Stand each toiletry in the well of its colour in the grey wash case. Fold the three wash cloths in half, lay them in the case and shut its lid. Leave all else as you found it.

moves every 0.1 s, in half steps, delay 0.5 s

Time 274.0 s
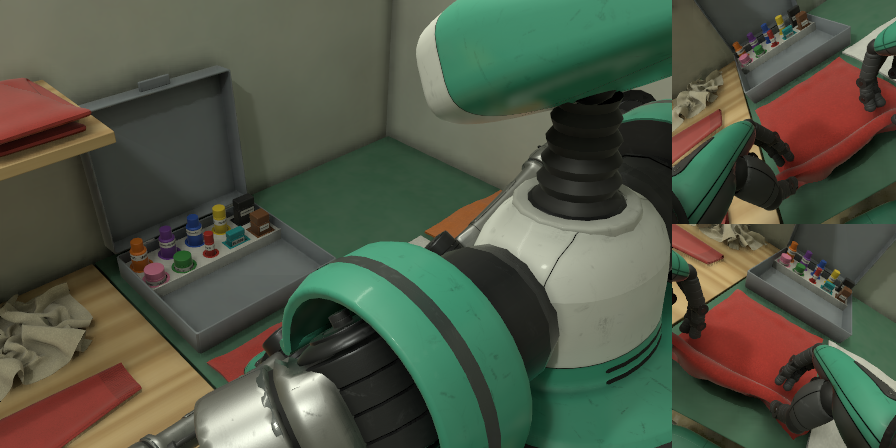C534 R513687435493598481431509572025t515527624i523568626m506568625r490541562l478539557e597607476 L484687410520598506563492423025t515473624i524433626m506432625r490459563l479461557e440624318

Rr500499501
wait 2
R499494502 L500496500
R498490504 L497490501
R496484509503500499500 L493484506
R494484517505500498500 L488482512500500504500
R495492529510500498500 L483490518500500509500
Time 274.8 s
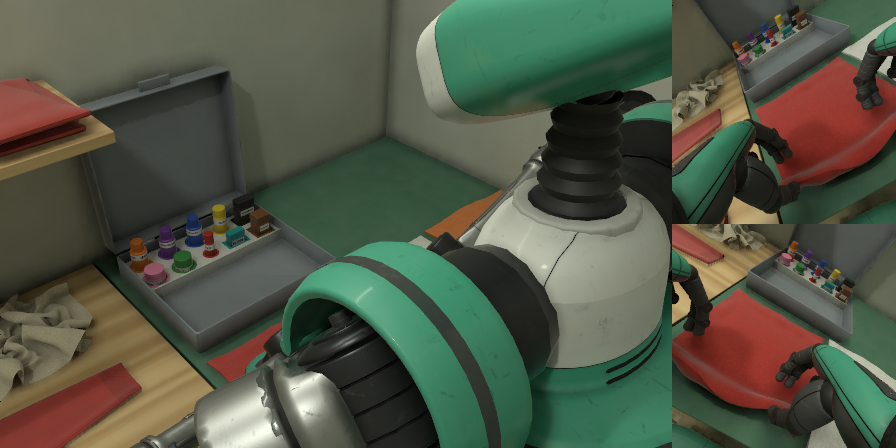C534 R514687435492598481431509572030t515524625i524570625m506570625r490540566l479539559e597607476 L484687409520598506563492423030t515476624i524431625m506430625r490460566l478461559e441624318

R495502539513500500500 L476500522500500513500
R496508542513500500500e497492501 L475506526499500515500
R497508540514500498500 L475508526499500515500
R496506536514500498500 L476506522500500513500
R496506531513500500500 L478506518500500513500
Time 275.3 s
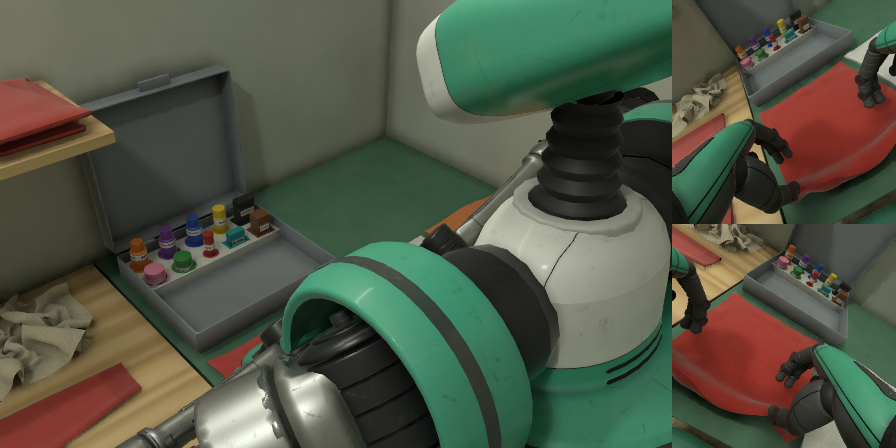C534 R513684437493598483431507572030t515524625i524570625m506570625r490540566l479539559e597605476 L482684411518598506563493423030t515476624i524431625m506430625r490460566l478461559e440623319

R496504522509500500500 L485504513
R498502514504500500500 L492502507502500505500
R499500506503500499500 L498500504
hold
L500500500
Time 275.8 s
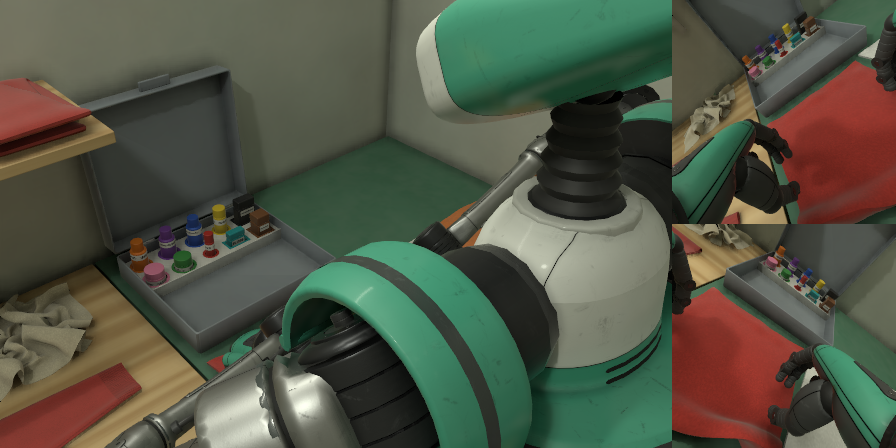C534 R512686448494600496431499573030t515524625i524570625m506570625r490540566l479539559e597604476 L475685417506600506564501423030t515476624i524431625m506430625r490460566l478461559e440625324

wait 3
R500502500 L500502500
R501506503 L500506500
R502512505499500502500 L502512501e499500506
R502514505 L502516501
R501518507 L500520500
R500522504e493502501 L501522498
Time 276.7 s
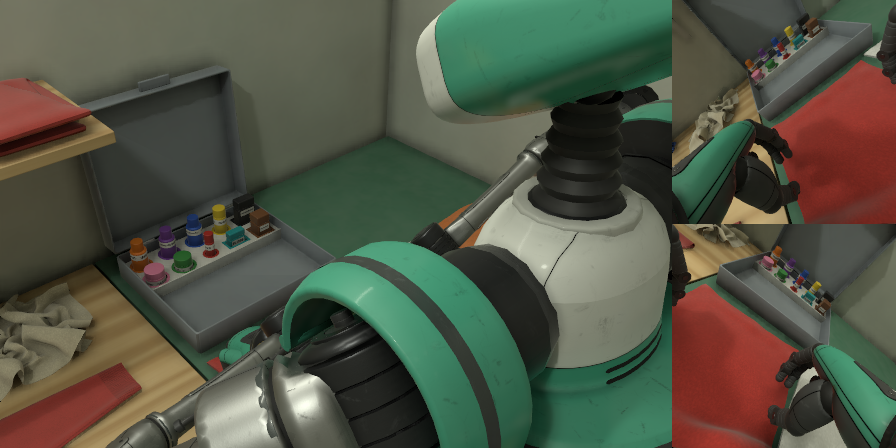C534 R511687451495600499431497572030t515524625i524570625m506570625r490540566l479539559e596604476 L473686419502600507564504423030t515476624i524431625m506430625r490460566l478461559e440626326

R499522497499498502500e467476504 L501522498
R498518499e445452505 L500520500
R498512504500500500500e443444504 L500514500
R501508503e456462499 L500508500
Re476478500
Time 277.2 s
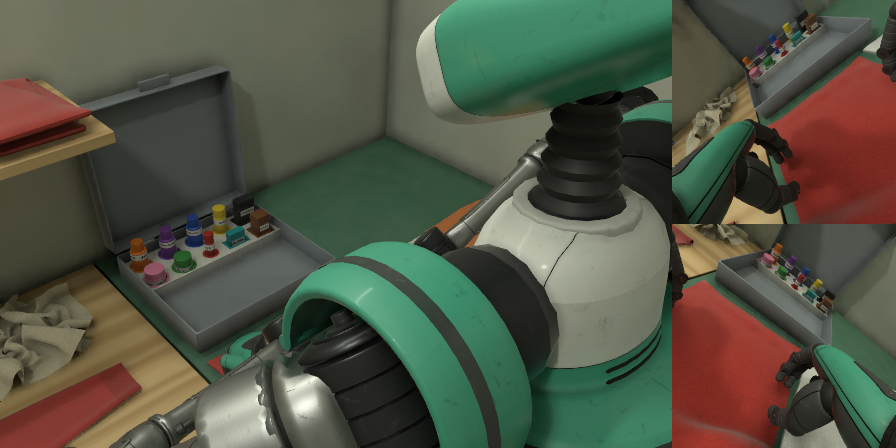C534 R511690452494600499431497572030t515524625i524570625m506570625r490540566l479539559e597605476 L474689419502600507564504423030t515476624i524431625m506430625r490460566l478461559e441627326

Rt500501499
Lt500499500
hold
Rt499503500i500498500m500498500 Lt500498500i500503500m500503500
Rt499504500i500496500m500496500 L500506500t500495500i500505500m500505500
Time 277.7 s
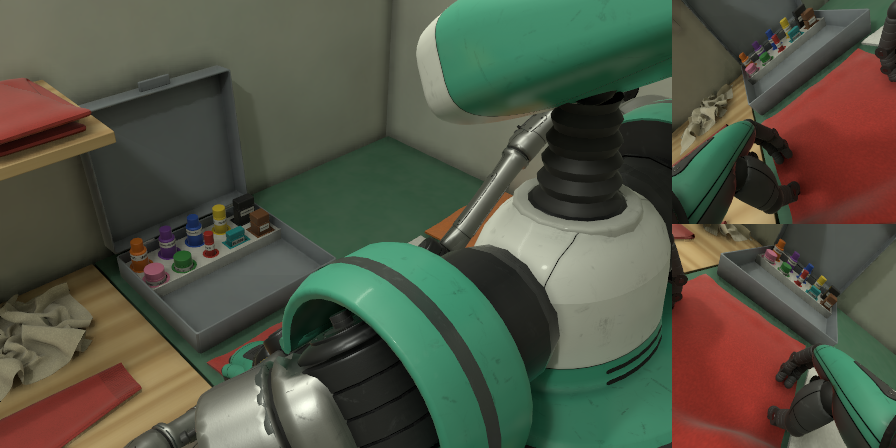C534 R511694452493600499431496572031t515523625i524570625m506569625r490540566l479539559e586596477 L474693419502600507564504423031t515476624i524431625m506431625r490460566l478461559e441628327

Re492498498 Li500505500
Rt500505500i500496500m500495500 Li500505500m500506500
R500506500i500496500m500495500 Lt501500500i500505500m500506500
Rt500505500i500496500m500494500 Li500505500m500506500
Rt500501499i500496500m500499499 Li500506500m500507499
R502506501i500496500 Lt500499500i500506500m500507499
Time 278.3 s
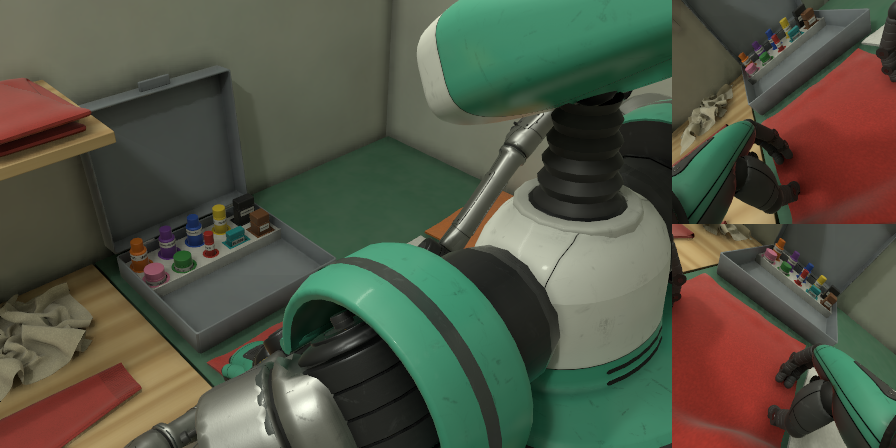C534 R511694452494600498431497572029t515524624i524568625m507569625r490540566l479539559e585594477 L474693419502600507564504423029t515476624i524433625m506432626r490460566l478461559e441628327

Ri500496500 Li500506500m500502499
Rt499501500i500496500 Li500507499
Rt499500500i500495500m499500500 Li500507499
Ri500495500 Li500507499
Ri500495500
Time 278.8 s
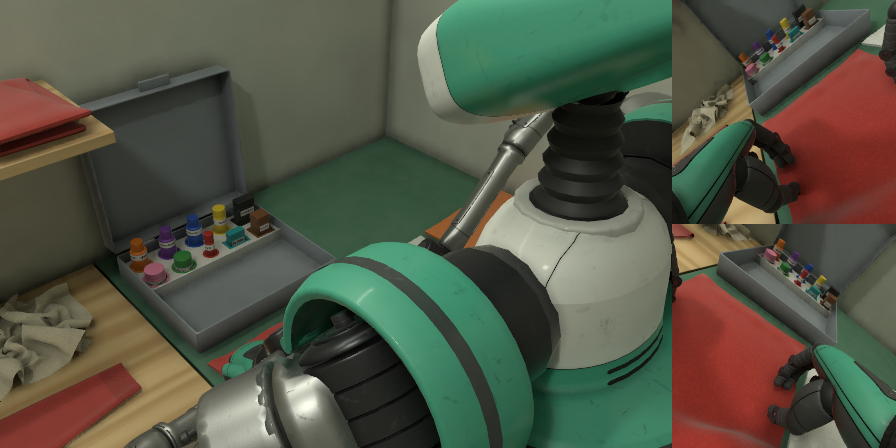C534 R511694452494600499431496572025t516524625i524562625m507566626r490540566l479539559e584594477 L474693419502600507564504423023t515477625i524440626m507437626r490460566l478461559e441628327

Ri500494500 Lt501491499i499502499m499504499
Ri500494499 Lt502478494i497507496m499510496r500500498l501500498
Ri499493498 Lt504465488i495513494m499516493r500500497
Rt500505500i498497499m500498500 L498506499499500502500t504464486i496512494m499516493l501499497
Rt501516496i497494497m500493498r500500498l500500499 Lr500500497
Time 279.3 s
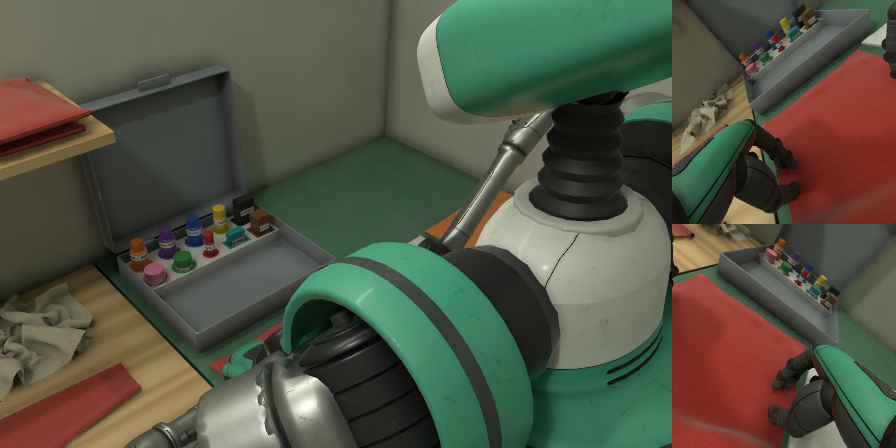C534 R511694452494600498431497572022t515524624i524556626m506567625r490540566l479539559e584594477 L474693419502600507564504423017t515476625i524450626m507439625r490460566l478461559e441628327

Rt502528491i496489495m499487495r500500497l500500497 Lm499513494r500500497l501500498
Rt503533487i496486493m499484493r500500497 Lt505473487i496510494m500514493l500500498
Rm499489495r500500497l501500498 Lt505472487r500500497l500500498
Rt503522491i496486493m500493498r500500497l501501498 Ll500500498
Rm500493498l501501498 Lm503513494r500499497l500499498
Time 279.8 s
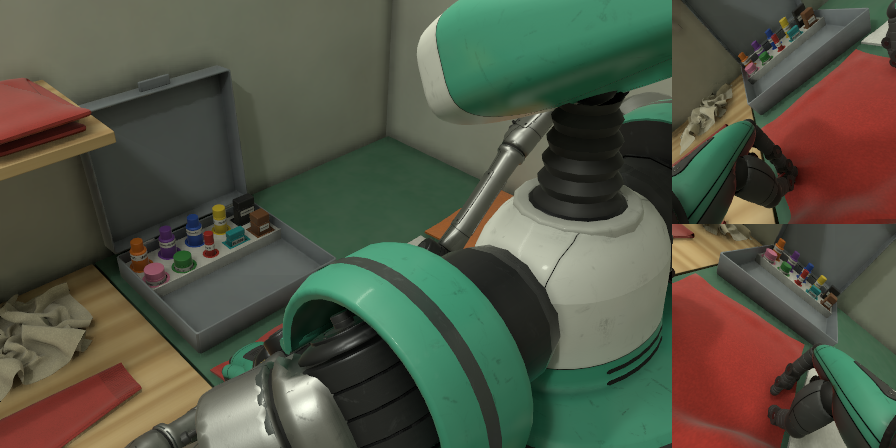C534 R511694452494600498431497572018t515524624i524548625m506567625r490540566l479539559e584594477 L474694419502600507563504423000t514463622i522459622m506446623r490460563l479461557e441629327

Rt503522490m500492497r500500497l500500498 Ll500499498
Rt503524489m500491496l500500498
Rm500490497r500501497l500500498 Lt504473487m496515492r500499499l500499499
Rl500501498 Ll500499499
Rt503525489m499490496
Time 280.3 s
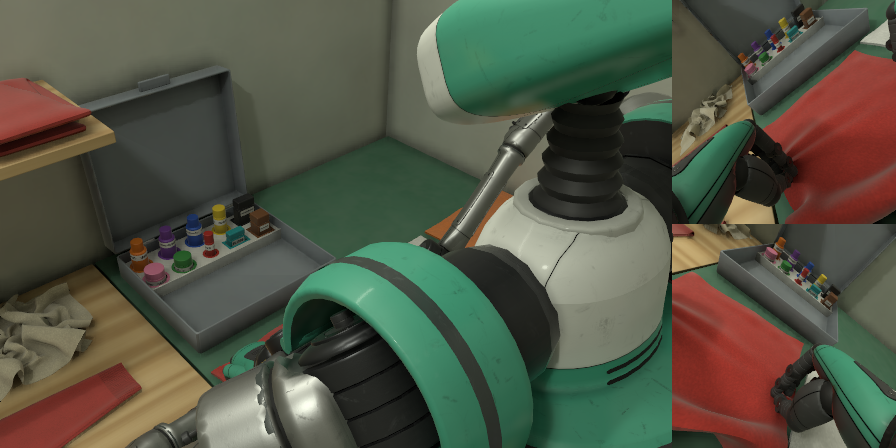C534 R512695452494600498431497572000t515540621i523545624m505555621r490540562l479540556e584594477 L474694419502600507563504423000t512461622i522458622m501448623r490460559l479460554e441629327

Rt503526488m499490495r500501499l500501499 Lr499499499
Rl500501499
Rm499489495r500501499 Lr500499499
Rr499501499
Rr499501499
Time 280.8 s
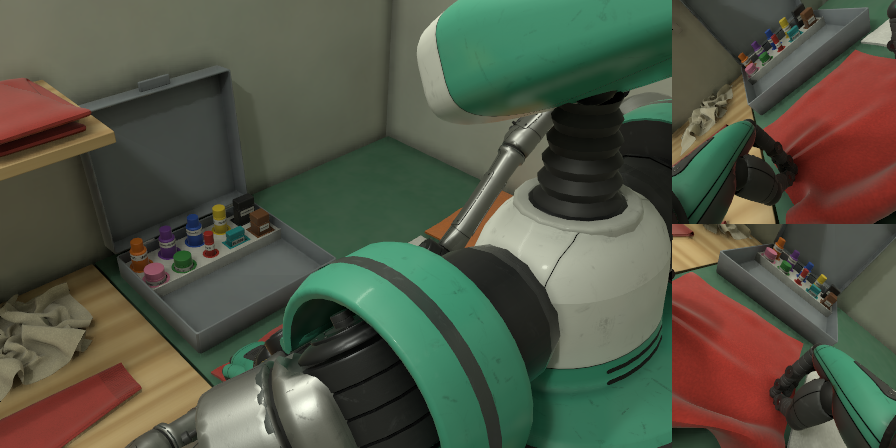C534 R512694452494600499431497572000t516540622i524544624m506554623r490541557l479541552e584594477 L474694419501600507563504423000t515461622i523456623m509447624r490458557l478458551e441629327

hold
Rr500501500
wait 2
R500500500 L498502499
R500498500e511510501 L498500499
R499492502e517510501 L500494500
R502486501t504524488m501489494e520508500 L500486500
R500482500e518506500 L500482500
R500482500e518506500 L500482500
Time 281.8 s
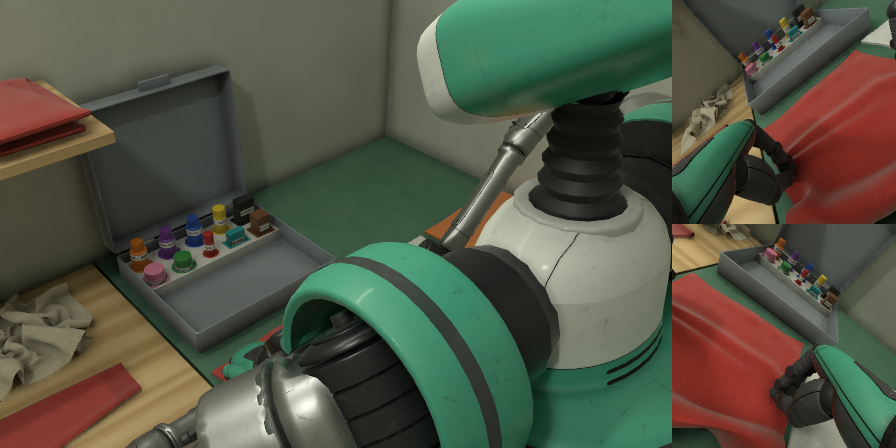C534 R511694452494600499431497572000t515542622i524545624m504554623r490543556l478542551e584594477 L474694419501600507563504423000t515461622i523456623m509447624r490457556l478458551e441629327

R500486500e515504501 L500486500
R502492501e513506500 L500490500
R500496500e507506499
hold
Rt504517491
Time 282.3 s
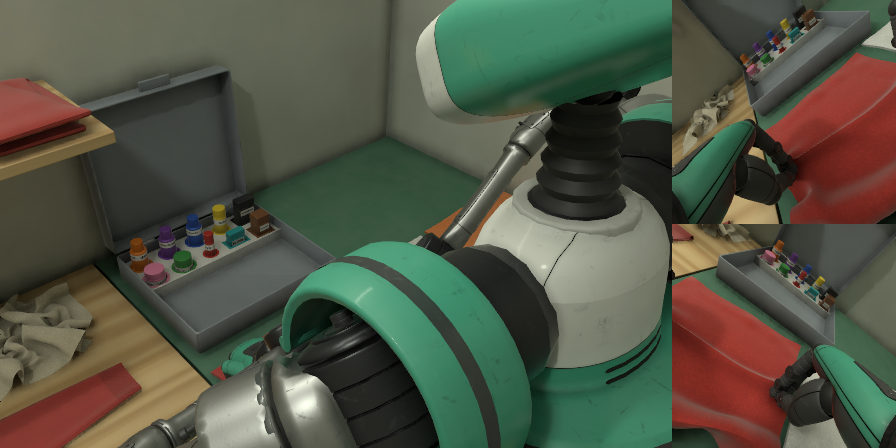C534 R511692452494600498431497572000t515544621i524545624m504553623r490543556l478542551e588595477 L474691419502600506564504423000t515461622i523456623m508447624r490457556l478458551e441628327

hold
Ri496492495
R500496500 L500496500
R500492500i496490495e511506501 L500492500
R500484500t505510495i500492496m501495498r500501498l500501498e518508500 L500484500
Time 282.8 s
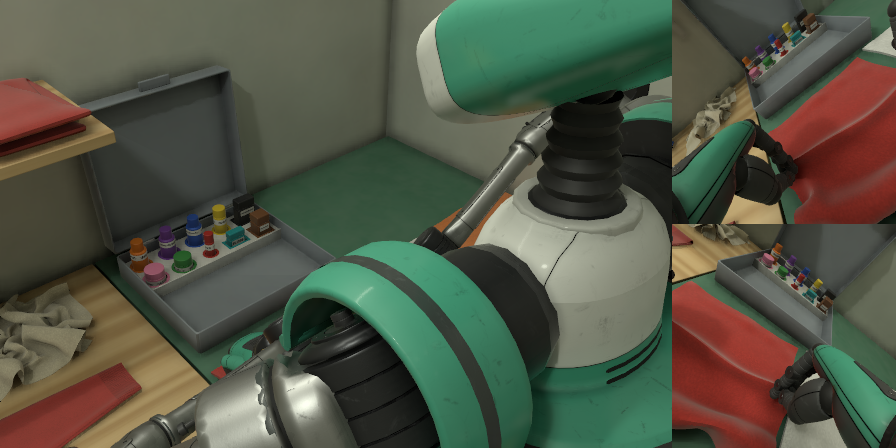C534 R511690452494600498431497572000t514549619i524544623m504550621r490543556l478542551e591596477 L474689419502600506564504423000t515461622i523456623m508447624r490457556l478458551e441627327

R501476498t503501498i501497499m501499500e516502499 L500476500
R500466500t500493501i500502501m501503502r500501498e516490499 L499466502
R500460500t499488503i501505502m500506503 L500462500
R499456502i502504502r500499502l501499502 L499456502
R499456502t499490503r500498504l501498504 L499456502
R498456504t500494502i502504501m500498501r500497512l501496510 L498456504
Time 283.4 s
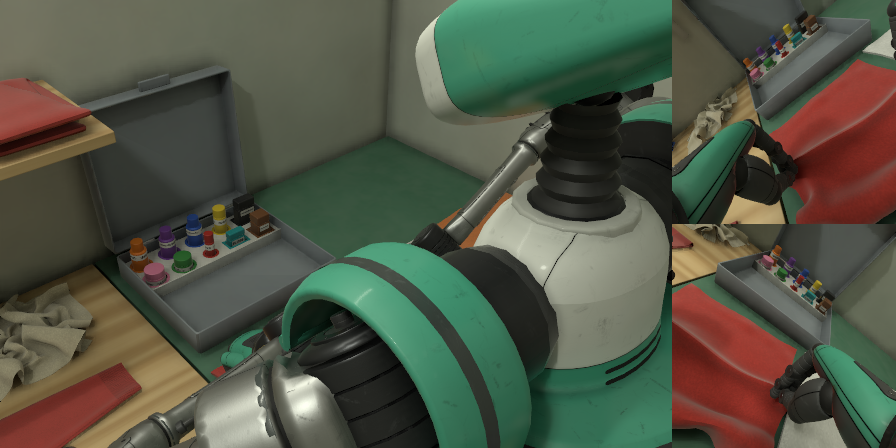C534 R511687452494600498431497572000t515550619i524544623m505551622r490543555l478543550e593597477 L474687419502600506563504423000t515461622i523456623m508447624r490457556l478458551e440627327

R497458505t500497502i500502501 L497456507
R497456507m501496500 L496458509
R494456508t501500501i499500500m501496500 L495456511
R493458510t501502501 L494458513
R491458514t501503500 L493458514e491482515
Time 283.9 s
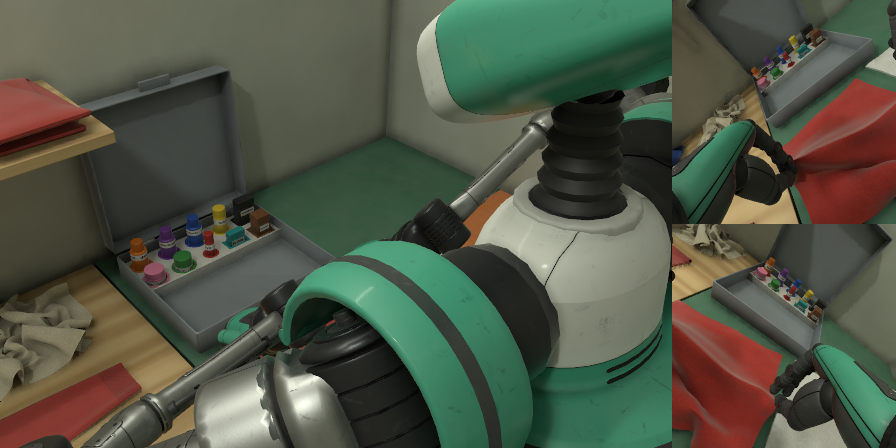C534 R511677453494600498431497572000t513538622i525550626m505557625r490542557l478541552e597593477 L473677419501600507563504423000t515461622i523456623m508447624r490457556l478458551e439623327

R493458514t501503500 L491460515
R493462514t501504501i499499500e506474496 L491462515
R494466513t501503501e506478496 L494468513e497488512
R494474508t501504500 L496474509
R495480506t502509496i498495498m500495497r500500499 L495478506
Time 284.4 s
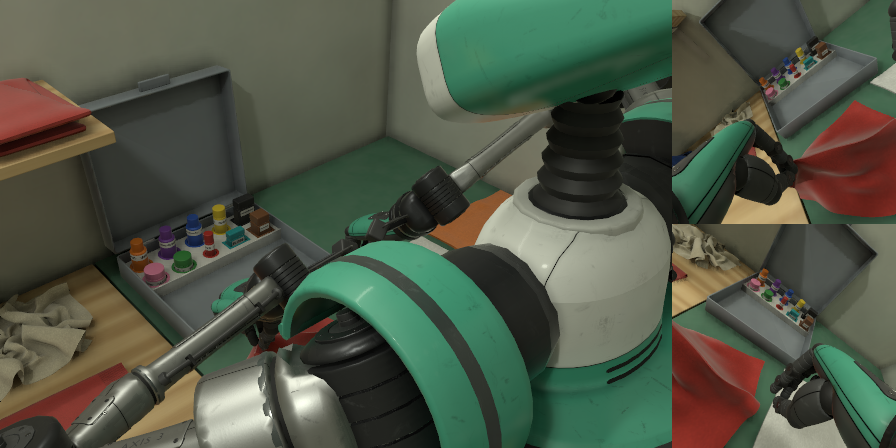C534 R510666455494600499431497572000t514537624i525551626m506551626r490541566l479539559e600588476 L472666422502600507563504423000t515461622i523456623m509447624r490457556l478458551e438620329

R500496500t502516493i498492496m500491495r500500497l500501498
Rt503521491i497490495m499489494l501500497
Rt502517493i498492496m499491495r500500497l501501497
Rt501508497i498496499m499495498r500500497l501501497
Rt501500499i500499500m499499500r500500497
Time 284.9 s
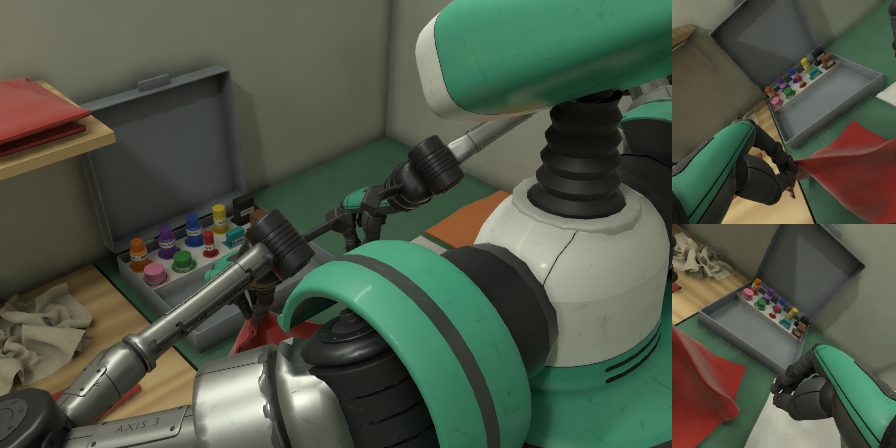C534 R508657458494600499431497572000t515541625i524551626m506552626r490541566l479539559e603583475 L470657425502600507563504423000t515461622i523456623m509447624r490457556l478458551e436616332

Ri500499500r500500497l500500498
Rr500501498l500501498
Rl500500499
hold
Ri499499499r500500501l500500501
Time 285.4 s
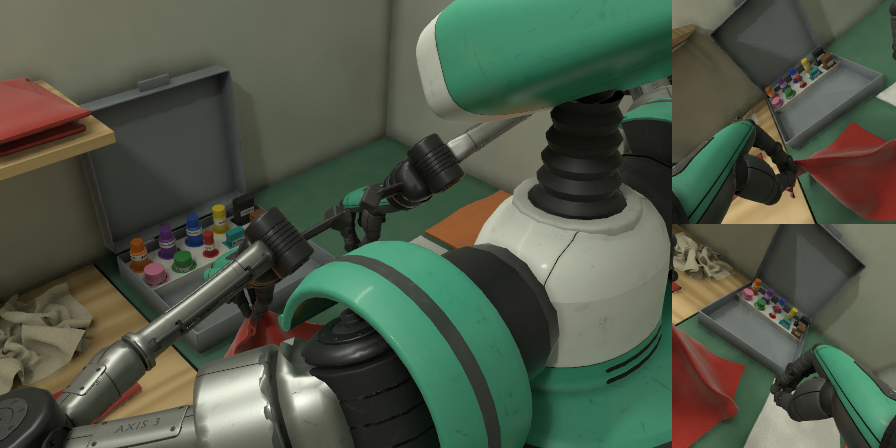C534 R508657458494600499431497572000t515543623i524550625m507550625r490541562l479540555e602582475 L470657426502600506563504423000t515461622i523456623m509447624r490457556l478458551e436616332

Rl500500501
hold
hold
R500504500t501502500i500499500m500500499
R498510499497500501500t501494501i501507501m501507500r500500502l500500502
R499522497492502503500t501484501i501516501m501518500r500498503
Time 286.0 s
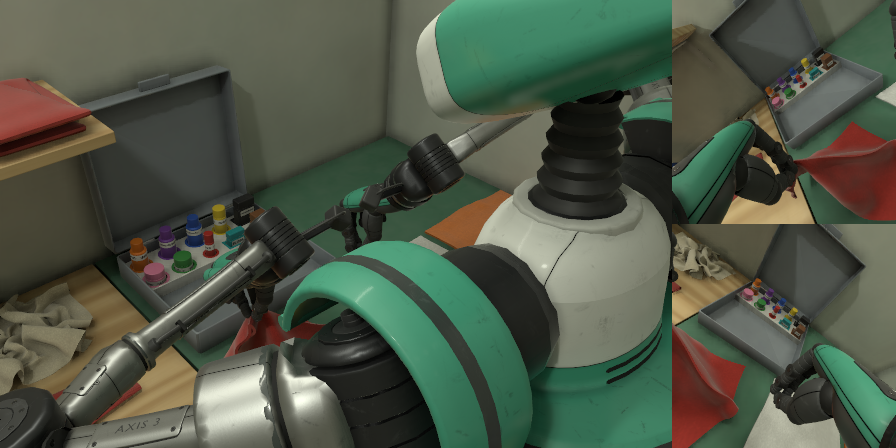C534 R508657458494600499431497572000t515542623i524550625m505550625r490541560l479540554e602582475 L470657425502600506563504423000t515461622i523456623m509447624r490457556l478458551e436616332

R499530497489502504500t500479500i501520500m501521500r500498504
R499538497488502503500t500484500i500516500m500516500l500500502
R497544496487502505500t499492500i499509499
R495546496486502507500r500501501l500500502
R495546497486504507500r500501501l501499502
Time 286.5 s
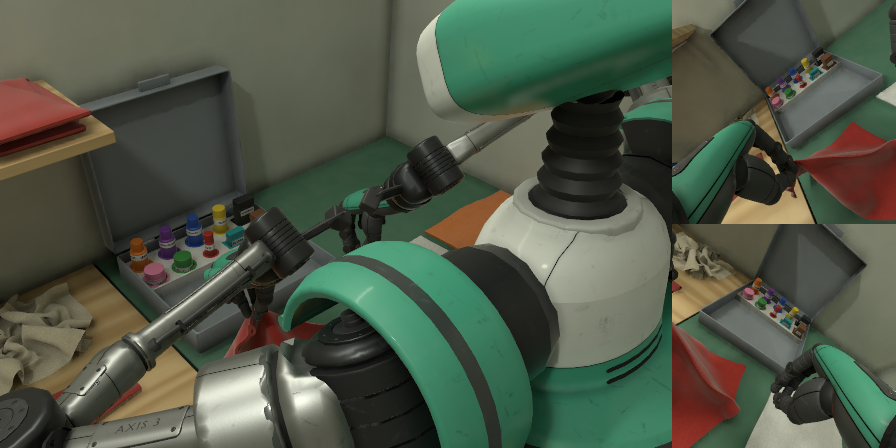C534 R508658458493600497431497572000t516539624i525553626m506554625r490541561l478540555e602583475 L470657425502600506563504423000t515461622i523456623m509447624r490457556l478458551e436616332

R495546496487504505500
R495546496487502505500
R494546493489502504500
R493544490492502503500
R491544487495502502500e477520502
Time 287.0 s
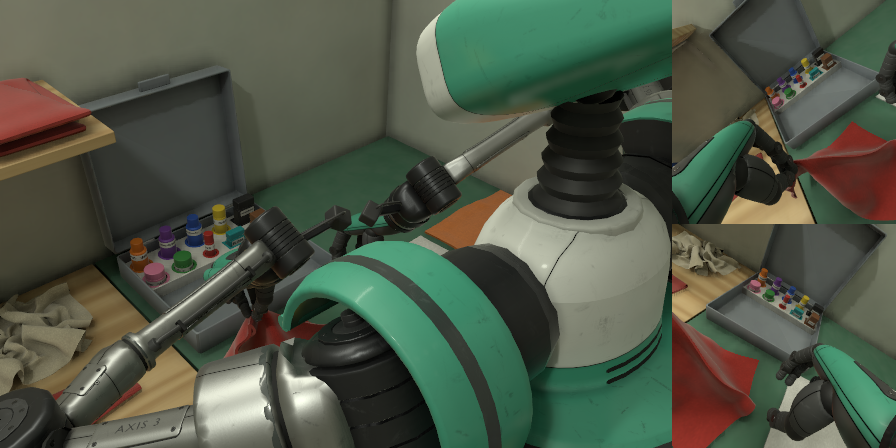C534 R507669457489598486432503574037t515520624i524573625m506573625r490540565l478540558e603589476 L470657425502600506563504423000t515461622i523456623m508447624r490457556l478458551e436616332

R487542485
R487538485499500502500
R491532487
R493522490
R496512494
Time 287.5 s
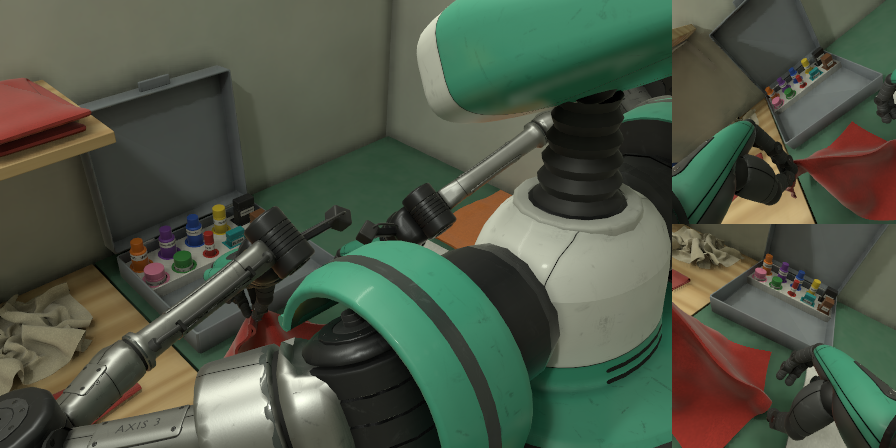C534 R505681455486596476434509574038t515520624i524573625m506573625r490540566l479539559e601596476 L470657425501600506563504423000t515461622i523456623m508447624r490457556l478458551e436616332

hold
R500500500
hold
hold
Rt500505500i500496500m500495500
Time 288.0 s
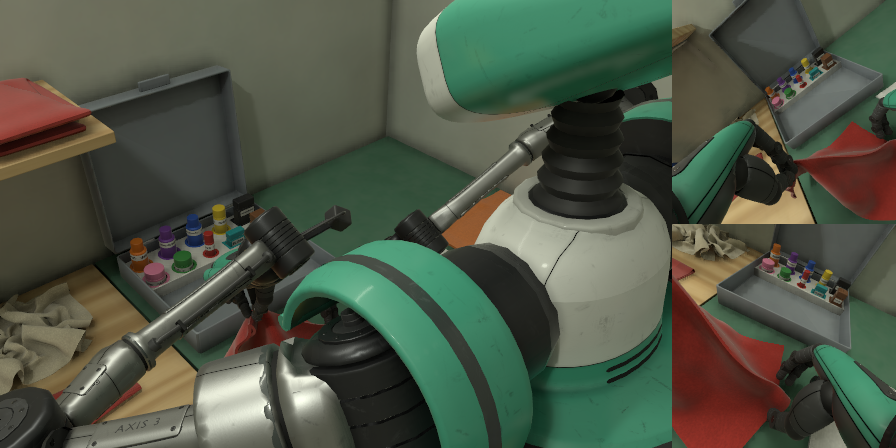C534 R502690451485596475434509574038t515520624i524573625m506573625r490540566l479539559e595601477 L470657425502600506563504423000t515461622i523456623m508447624r490457556l478458551e436616332

hold
Ri500496500m500495500
R500500500t500504500i500496500m500495500
Ri500496500m500495500
Rt500503500i500496500m500495500
Rt500504500i500496500m500495500
Ri500496500m500495500
Rt500504500i500496500m500495500
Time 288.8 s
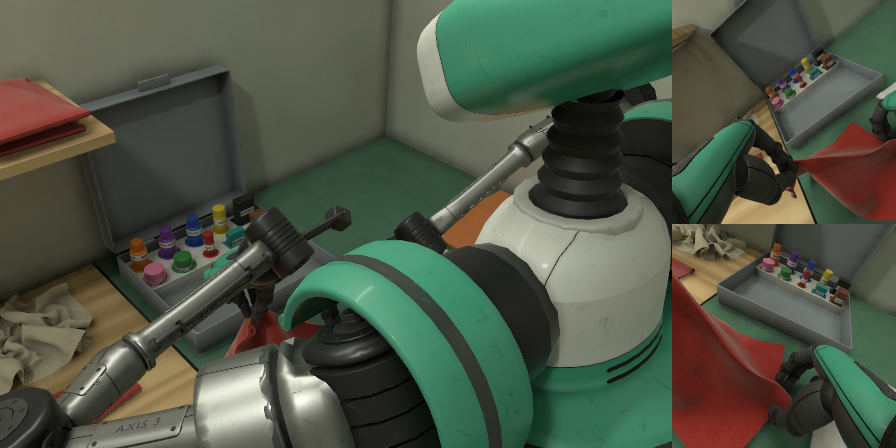C534 R502690451485596476434509574029t515525624i524569625m506569625r490540566l479539559e594601477 L470657425502600506563504423000t515461622i523456623m508447624r490457556l478458551e436616332

Rt500504500i500496500m500495500
Rt500504500i500496500m500495500
Rt500504500i500496500m500495500
Rt500504500i500496500m500495500
Rt500504500i499495500m500495500
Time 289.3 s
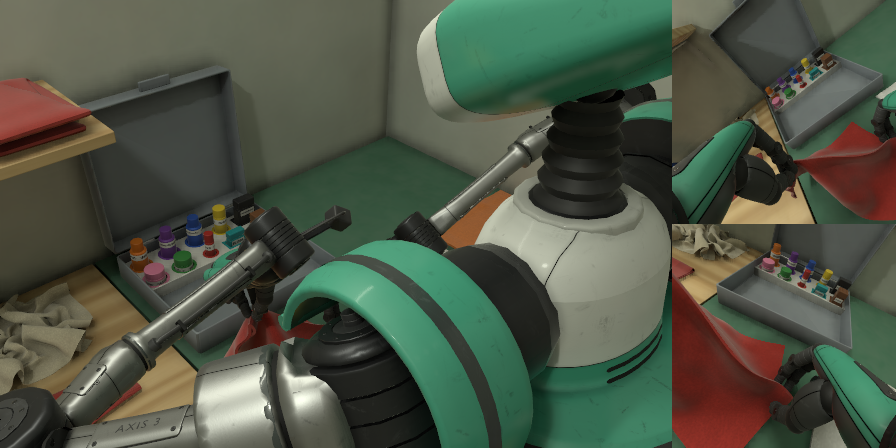C534 R502690451485596476434509574017t515530624i524563625m506561625r490540566l479539559e594601477 L470657425502600506563504423000t515461623i523456623m508447624r490457556l478458551e436616332

Rt500505500i499495500m500494500
Rt500506500i500495500m500493499
Rt500508499i500494499
Rt500504499i500493499m500496498
Rt500508498i499497499m499495497
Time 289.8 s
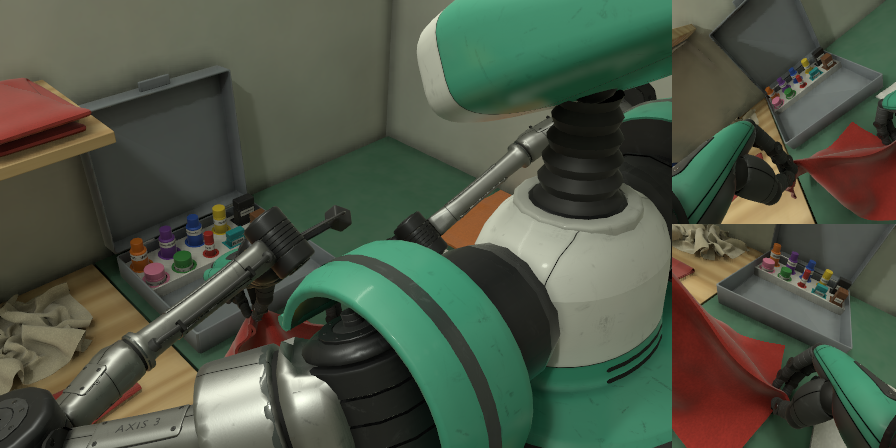C534 R502690451485596476434509574005t515535625i524557625m506554626r490540566l479539559e594601477 L470657425502600506563504423000t515461623i523456623m508447624r490457556l478458551e436616332

Rt501521493i497493497m498489494r500500499l500500499
Rt503533486i496488494m497484490r500500497l500500497
Rt504540481i495483492m497480488
Rr500500497l501500497
Rt504539481m496480488r500500497l501501498
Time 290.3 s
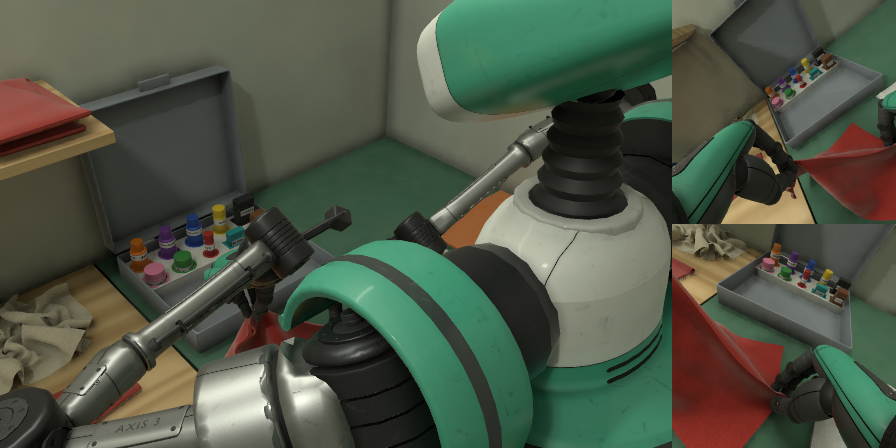C534 R502690451485596476434509574002t516534626i525552626m507551628r490540566l479539559e594601477 L470657425502600506563504423000t515461623i523456623m508447624r490457556l478458551e436616332

Rl501501498
Rr500500497l500500498
Rl500500498
Rr499500497l500500498
R500498500r499501498l500501498
